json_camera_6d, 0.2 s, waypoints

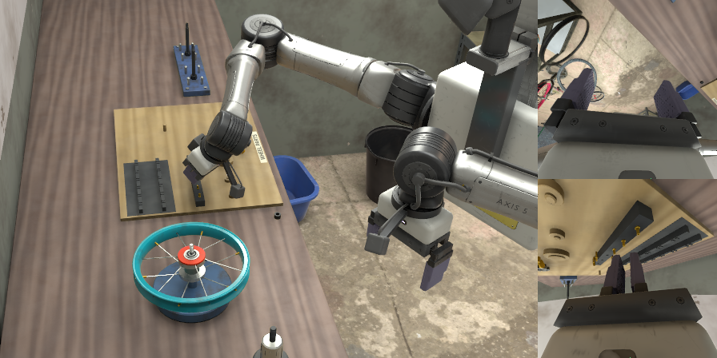R -164 -13 1542, -49 46 74, -58 46 -67, 12. L 199 116 1018, -5 80 60, -64 -48 60, 94. Base. Camera 1830, 5 -80 -60
{"right": {"position": [-0.164, -0.013, 1.542], "rotation": [0.651, 0.758, -0.043, -0.584, 0.463, -0.667], "gripper": 0.012}, "left": {"position": [0.199, 0.116, 1.018], "rotation": [-0.765, 0.355, -0.537, -0.642, -0.480, 0.598], "gripper": 0.094}, "base": [0.000, 0.000, 0.000]}

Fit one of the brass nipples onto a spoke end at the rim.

{"right": {"position": [-0.165, -0.003, 1.549], "rotation": [0.633, 0.774, -0.015, -0.583, 0.464, -0.667], "gripper": 0.012}, "left": {"position": [0.198, 0.116, 1.018], "rotation": [-0.765, 0.355, -0.537, -0.642, -0.480, 0.598], "gripper": 0.094}, "base": [0.000, 0.000, 0.000]}
